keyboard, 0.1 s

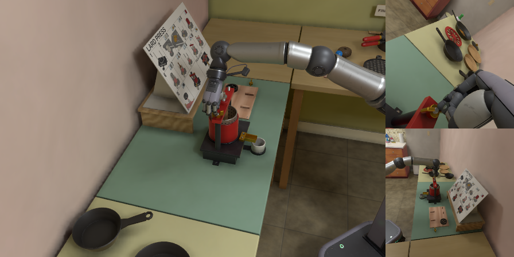R 36 733 927, 0 100 0, -39 0 -92, 0, tips 18 37 68, 16 33 101, 5 37 62, -8 34 56. Base. Camera 943, -3 65 76, 100 5 0

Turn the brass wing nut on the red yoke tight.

> a1 w4
